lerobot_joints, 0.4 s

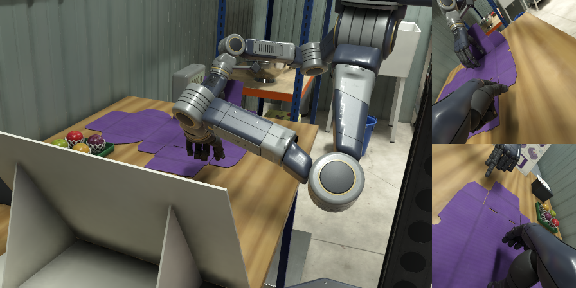R joints 37 55 -77 83 76 -67 -46, 494 -54 819, 5 -1 -100, 15 99 0, 75, tips 15 2 124, 21 92 126, 4 92 125, -12 92 122, -28 94 107. L joints 85 40 -81 100 80 -88 -68, 379 234 812, 2 -9 -100, -23 97 -9, 0, tips 41 -86 99, 29 -110 123, 5 -39 74, -11 -36 72, -24 -37 73. Torso joints 538. Base. Camera 30 1141 1280, 32 -87 -38, -93 -37 6
{"right_j1.pos": 37.0, "right_j2.pos": 54.7, "right_j3.pos": -77.2, "right_j4.pos": 83.5, "right_j5.pos": 76.4, "right_j6.pos": -67.0, "right_j7.pos": -45.6, "right_grip.pos": 78, "right_thumb_x.pos": 14.6, "right_thumb_y.pos": 2.1, "right_thumb_z.pos": 124.4, "right_index_x.pos": 20.6, "right_index_y.pos": 91.6, "right_index_z.pos": 125.9, "right_middle_x.pos": 4.1, "right_middle_y.pos": 91.8, "right_middle_z.pos": 125.5, "right_ring_x.pos": -12.1, "right_ring_y.pos": 92.5, "right_ring_z.pos": 121.7, "right_little_x.pos": -27.9, "right_little_y.pos": 93.6, "right_little_z.pos": 107.3, "left_j1.pos": 85.3, "left_j2.pos": 39.8, "left_j3.pos": -81.2, "left_j4.pos": 99.8, "left_j5.pos": 80.5, "left_j6.pos": -88.5, "left_j7.pos": -68.3, "left_grip.pos": 0, "left_thumb_x.pos": 40.6, "left_thumb_y.pos": -85.6, "left_thumb_z.pos": 98.9, "left_index_x.pos": 28.5, "left_index_y.pos": -110.0, "left_index_z.pos": 122.5, "left_middle_x.pos": 5.4, "left_middle_y.pos": -39.2, "left_middle_z.pos": 73.6, "left_ring_x.pos": -10.6, "left_ring_y.pos": -36.4, "left_ring_z.pos": 72.2, "left_little_x.pos": -24.3, "left_little_y.pos": -37.4, "left_little_z.pos": 73.3, "t1.pos": 537.6, "forward.pos": 0.0, "left.pos": 0.0, "turn_left.pos": 0.0}

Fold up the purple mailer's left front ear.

{"right_j1.pos": 36.9, "right_j2.pos": 54.1, "right_j3.pos": -77.4, "right_j4.pos": 83.0, "right_j5.pos": 76.1, "right_j6.pos": -66.6, "right_j7.pos": -46.1, "right_grip.pos": 78, "right_thumb_x.pos": 14.5, "right_thumb_y.pos": 1.7, "right_thumb_z.pos": 124.4, "right_index_x.pos": 20.6, "right_index_y.pos": 91.8, "right_index_z.pos": 125.9, "right_middle_x.pos": 4.1, "right_middle_y.pos": 91.6, "right_middle_z.pos": 125.5, "right_ring_x.pos": -12.1, "right_ring_y.pos": 92.3, "right_ring_z.pos": 121.7, "right_little_x.pos": -27.9, "right_little_y.pos": 93.7, "right_little_z.pos": 107.3, "left_j1.pos": 85.5, "left_j2.pos": 39.4, "left_j3.pos": -81.6, "left_j4.pos": 99.5, "left_j5.pos": 80.1, "left_j6.pos": -88.3, "left_j7.pos": -68.7, "left_grip.pos": 0, "left_thumb_x.pos": 33.3, "left_thumb_y.pos": -79.2, "left_thumb_z.pos": 94.9, "left_index_x.pos": 28.9, "left_index_y.pos": -109.8, "left_index_z.pos": 121.8, "left_middle_x.pos": 5.5, "left_middle_y.pos": -40.0, "left_middle_z.pos": 64.6, "left_ring_x.pos": -10.1, "left_ring_y.pos": -37.4, "left_ring_z.pos": 58.9, "left_little_x.pos": -21.6, "left_little_y.pos": -37.1, "left_little_z.pos": 54.2, "t1.pos": 537.6, "forward.pos": 0.0, "left.pos": 0.0, "turn_left.pos": 0.0}
